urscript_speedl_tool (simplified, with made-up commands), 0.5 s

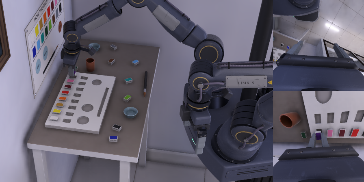R -240 1165 1584, -7 99 16, -16 14 -98, 18. L 197 939 971, 0 100 0, 20 0 -98, 110. Base. Camera 1209, 2 62 78, 100 -3 0

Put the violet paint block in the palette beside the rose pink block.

right: speedl(in_tool([0.002, 0.003, 0.009, 0.02, 0.00, 0.00]), a=5)
right: rq_move(228)
left: speedl(in_tool([0.001, 0.000, 0.000, 0.00, 0.00, 0.00]), a=5)
left: rq_move(0)
set_base([0.000, 0.000, 0.000])
